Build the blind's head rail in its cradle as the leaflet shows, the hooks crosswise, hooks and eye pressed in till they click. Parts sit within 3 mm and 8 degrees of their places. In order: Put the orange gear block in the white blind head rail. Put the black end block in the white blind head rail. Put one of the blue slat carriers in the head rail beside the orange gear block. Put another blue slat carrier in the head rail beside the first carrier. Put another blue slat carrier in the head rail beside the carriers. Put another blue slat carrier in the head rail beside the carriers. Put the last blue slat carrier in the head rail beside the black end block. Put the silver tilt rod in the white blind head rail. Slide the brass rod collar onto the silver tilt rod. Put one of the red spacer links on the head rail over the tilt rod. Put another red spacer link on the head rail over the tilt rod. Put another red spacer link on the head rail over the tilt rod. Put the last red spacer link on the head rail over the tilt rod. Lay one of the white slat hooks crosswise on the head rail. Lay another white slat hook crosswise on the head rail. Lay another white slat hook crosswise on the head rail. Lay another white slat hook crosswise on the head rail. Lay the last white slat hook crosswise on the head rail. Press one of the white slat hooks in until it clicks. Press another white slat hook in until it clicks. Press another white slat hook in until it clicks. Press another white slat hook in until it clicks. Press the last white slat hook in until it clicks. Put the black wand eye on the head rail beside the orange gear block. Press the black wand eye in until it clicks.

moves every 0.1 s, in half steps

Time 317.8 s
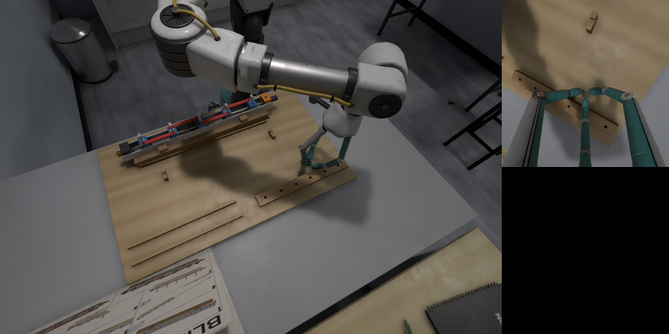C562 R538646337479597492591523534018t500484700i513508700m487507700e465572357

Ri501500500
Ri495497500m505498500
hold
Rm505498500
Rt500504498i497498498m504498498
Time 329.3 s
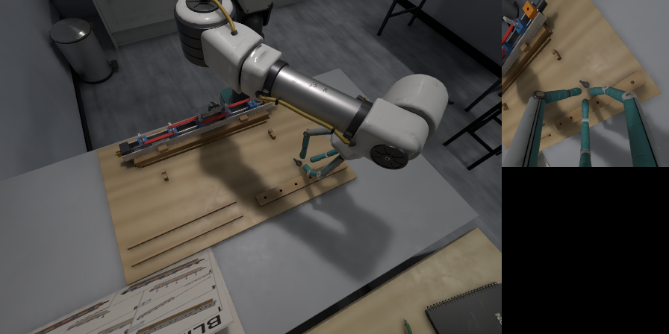C562 R534637332471593524569537438019t500484700i514508699m486508700e476567358

hold
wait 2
R497510512498498498500
R494524519e478506497
R489536525501498496500e472510494
R487540525500498498500e476514497
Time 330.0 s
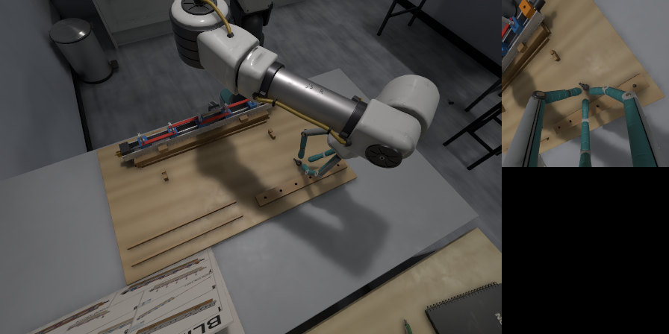C562 R533640334472593523570536439019t500484700i514508699m486508700e474568358

R489540521
R490536517
R492524513
hold
R498504504
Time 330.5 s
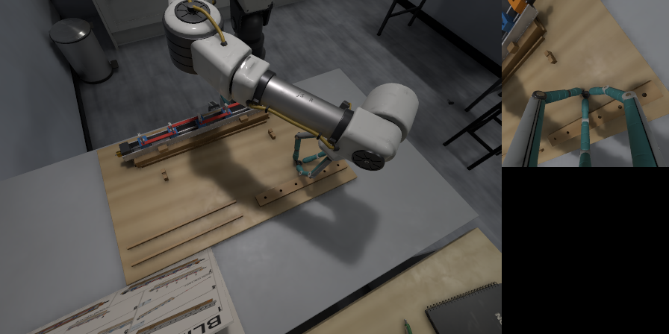C562 R532646336472593523571536439018t500484700i514508699m487507700e470570357

hold
hold
Rm499501500
hold
Ri499500501
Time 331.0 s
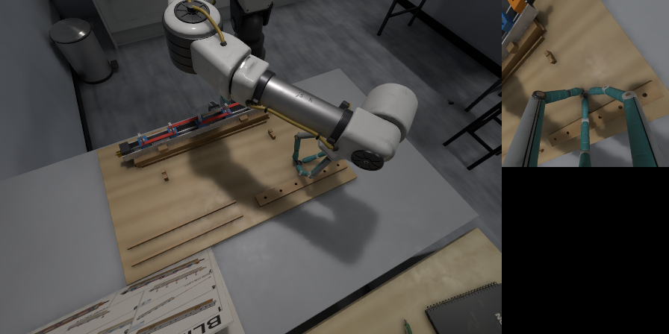C562 R532646336473593523571536439018t500484700i514507699m487507699e470571357

hold
Rm499502501
R500500502500500500500t500506500i497499501m504499501
Ri496498500
Rt500506500i495498500m505498500
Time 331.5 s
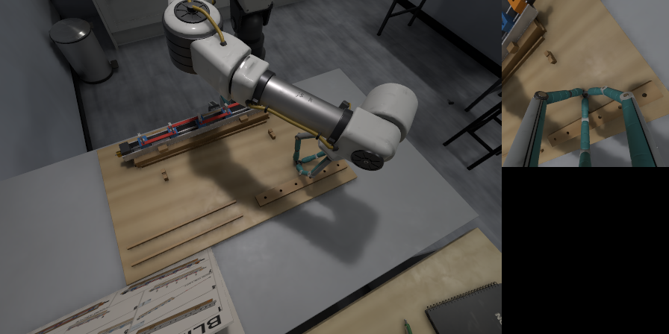C562 R532646336473593523571536439013t500487700i511506700m489506700e470571357

Rt500503499i497499499m503499499
Rt500507497i492496497m508496497
Rt500509496i490495496m510495496
R500494502t500508497
R500484502t500506498
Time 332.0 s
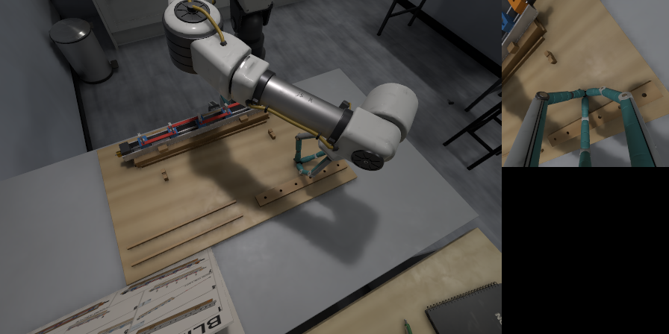C562 R532646336473593523571536439006t500492698i509504699m490505699e471571357

R500472502t500506498i490496496m510495496
R499462504
R499464504
hold
hold
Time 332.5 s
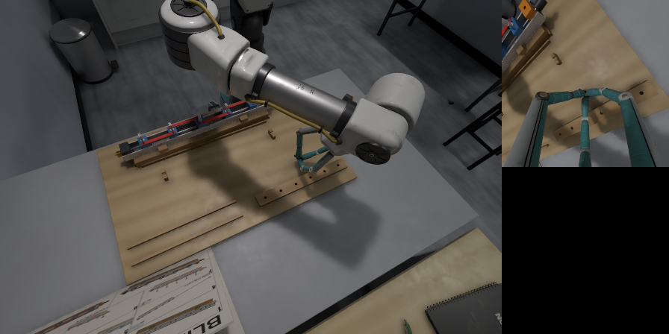C562 R531641336473593523571536439006t500492698i508504699m491504699e470568357

hold
hold
hold
R497494508498514500500
R492492513496532501500
R487490521496554503500
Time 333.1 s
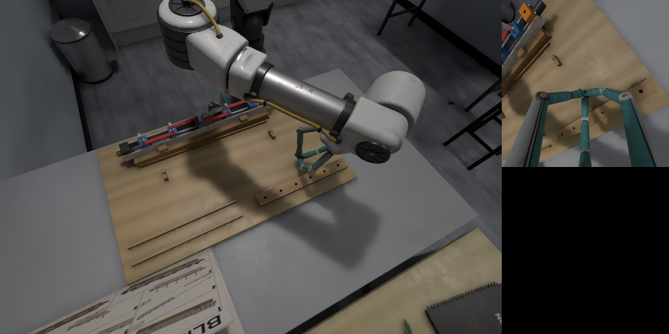C562 R531640337474594524567535435006t500492698i508504699m491504699e468568357

R483488524495572505500
R480488528495584509500
R480488532497592512500
R478488531498594514500
R478488533502594514500
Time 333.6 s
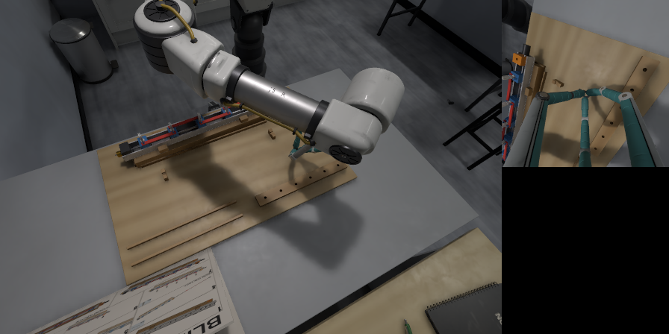C562 R528639343484593533522535409006t500492698i508504699m491504699e458570356

R478486531504594517500
R480486532506594519500
R480488534509592521500
R480488534511592524500e445508505
R478488531513590526500
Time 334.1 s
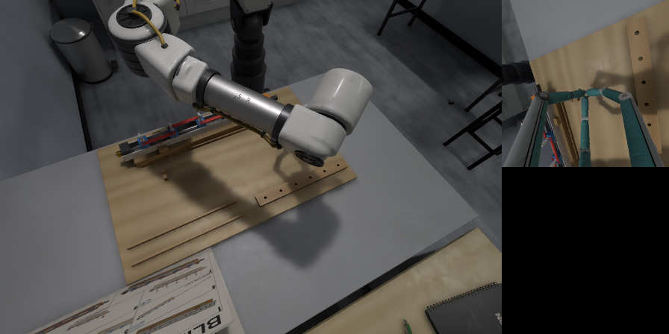C562 R525636349497590543460538416006t500492698i508504699m491504699e447573357

R478488531515590528500
R478488531519590529500
R478488533520588531500
R480488534522588533500
R480488534524586533500
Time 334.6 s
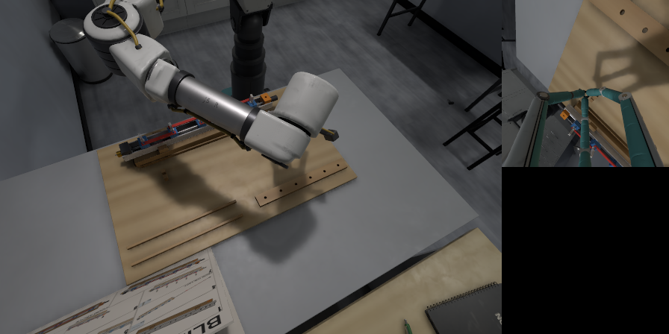C562 R521634356508585552414533460006t500492698i508504699m491504699e436574359

R480488532526584536500
R480490532529584538500e448502516
R480490534531582540500
R480490534533580541500
R478488533535578541500
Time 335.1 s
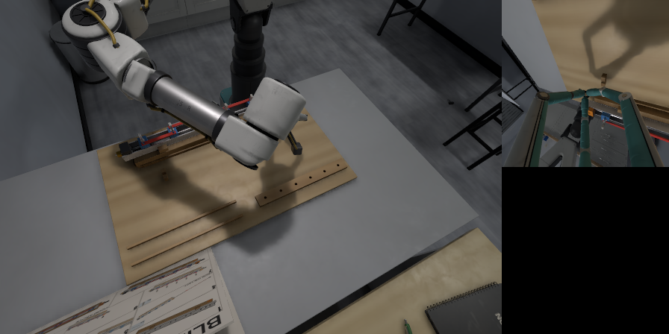C562 R518632362520578560402511518006t500492698i508504699m491504699e425574362

R478490533537576543500
R480490532541574545500
R480490532542572548500
R480490532544570548500
R480490534544568548500
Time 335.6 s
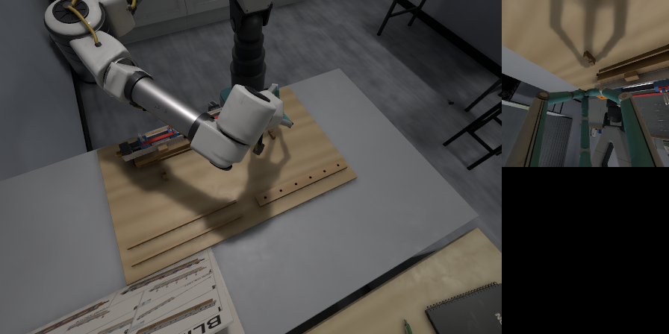C562 R515630369530568567425473561006t500492698i508504699m491504699e416575366

R480490534546566550500
R480490534548564550500e457496523
R480490534552562553500
R480490534552560553500
R480490534553556555500
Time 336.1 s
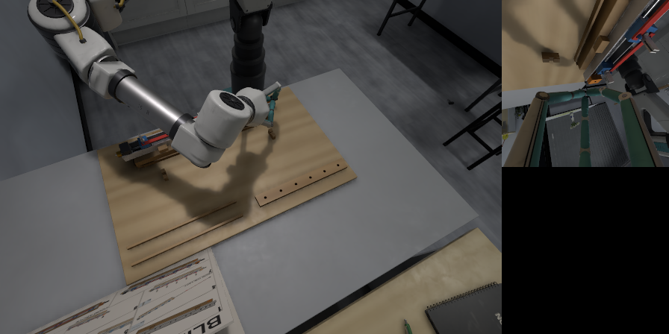C562 R511627375539556573471433568006t500492698i508504699m491504699e408575371

R480490534555554555500
R482492534555550555500
R482494532554546551500
R487504525543536542500
R490514517530524530500
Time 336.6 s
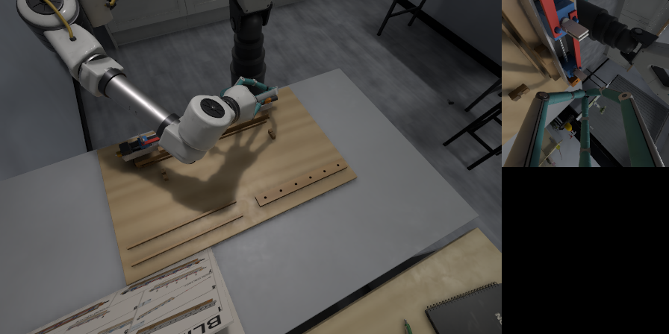C562 R508625381547544576518410540006t500492698i508504699m491504699e401575375

R495516511518512516500
hold
hold
R501500504
hold
hold
